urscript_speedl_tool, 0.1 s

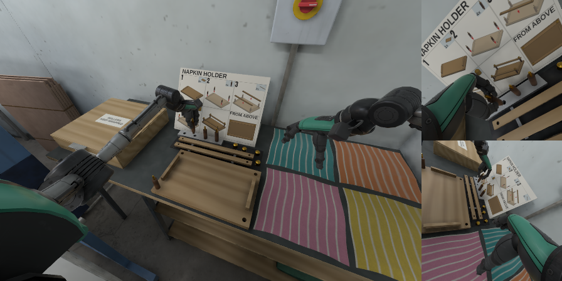R 249 356 337, 1 100 0, -47 0 88, 96, tips 15 -12 123, 21 106 124, 4 106 125, -13 107 122, -28 104 102. L -96 454 608, 1 100 0, -38 1 -93, 10, tips 15 -35 124, 24 -60 125, 6 -60 125, -10 -40 58, -21 -40 53. Base. Head 22 38. Camera 547, -2 67 74, 100 3 0

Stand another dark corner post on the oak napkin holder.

speedl(in_tool([0.000, 0.000, 0.000, 0.00, 0.00, 0.00]), a=5) # right
rq_move(0) # right
set_thumb([0.000, 0.000, 0.000]) # right
set_index([0.000, 0.000, 0.000]) # right
set_middle([0.000, 0.000, 0.000]) # right
set_ring([0.000, 0.000, 0.000]) # right
set_little([0.000, 0.000, 0.000]) # right
speedl(in_tool([0.003, 0.096, -0.014, 0.00, 0.00, 0.00]), a=5) # left
rq_move(255) # left
set_thumb([0.000, 0.000, 0.000]) # left
set_index([0.000, 0.000, 0.000]) # left
set_middle([0.000, 0.000, 0.000]) # left
set_ring([0.000, 0.000, 0.000]) # left
set_little([0.000, 0.000, 0.000]) # left
set_base([0.000, 0.000, 0.00])
set_head([0.00, 0.00])
